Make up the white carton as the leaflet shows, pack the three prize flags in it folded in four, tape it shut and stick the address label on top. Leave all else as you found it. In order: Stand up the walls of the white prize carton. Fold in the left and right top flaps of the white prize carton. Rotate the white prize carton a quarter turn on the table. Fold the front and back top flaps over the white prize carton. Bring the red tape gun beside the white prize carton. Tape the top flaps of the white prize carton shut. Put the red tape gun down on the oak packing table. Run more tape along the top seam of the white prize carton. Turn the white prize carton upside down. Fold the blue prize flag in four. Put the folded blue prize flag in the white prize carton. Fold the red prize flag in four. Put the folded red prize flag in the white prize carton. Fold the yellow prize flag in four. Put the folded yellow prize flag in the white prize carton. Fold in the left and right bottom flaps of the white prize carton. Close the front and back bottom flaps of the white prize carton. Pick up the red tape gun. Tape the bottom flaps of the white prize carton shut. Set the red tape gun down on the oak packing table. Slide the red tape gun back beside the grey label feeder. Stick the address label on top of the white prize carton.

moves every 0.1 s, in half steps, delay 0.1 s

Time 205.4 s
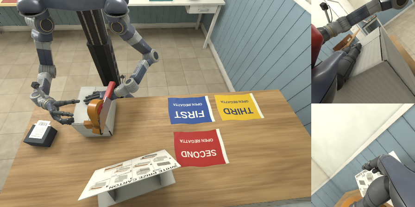C557 R408653338599503511512470405089t515494624i521595627m504601625r487600622l472599605e326684426 L420703378456589487586546523028t550394574i527356597m505346601r482355597l460377585e494676458

R508476514481490525500 Lt503501500
R507476515481492525500 Lt505502500i500501500
R507474515480492523500i501505498 Li500499498
R507474515480492523500
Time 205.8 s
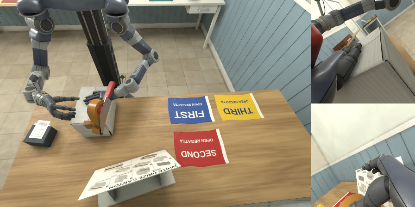C557 R409649341596523516525459412088t515494624i520595627m504600625r487600622l472599605e320680419 L420703378455589488586546523028t552395574i527357598m505346602r482355597l460377585e494676458

R509476516480492523500e472466463 Lt502501501
R509476516480492523500
R509474516480492523500i500504498 Lt500500501i501499497
R509476516481492525500i500504498 Lt499500500i501499497
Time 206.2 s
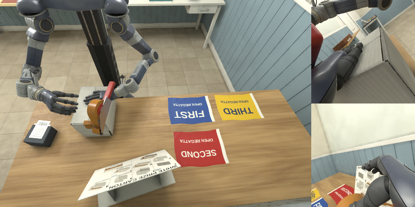C557 R411644344589543517538452421088t515494624i521595627m504600625r487600622l472599605e314673411 L420703378455589488585546524029t554396574i527357598m505346602r482355597l460377585e494676458

R508476517481490525500i500504498 Lt498499500i501498496
R509478516480490523500i500504498 Lt498499500i501497495
R511480517480492523500i500504498 Li501497494
R512486519480492523500i500504498 Lt497499500i501496493
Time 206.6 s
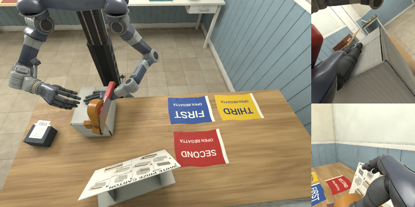C557 R413640347578561515553449432088t515494624i521595627m504600625r487600622l472599605e311664403 L420703378456589488586546524029t553395574i527356597m505346602r482355597l460377585e494676458

R512494516480492523500 Lt498500500i500497495
R515502516480492523500i500505498e494460472 Lt499500500i500499498
R516506518480492523500i500505498 Lt499500500
R516508518480492523500 Lt498499500i500499499
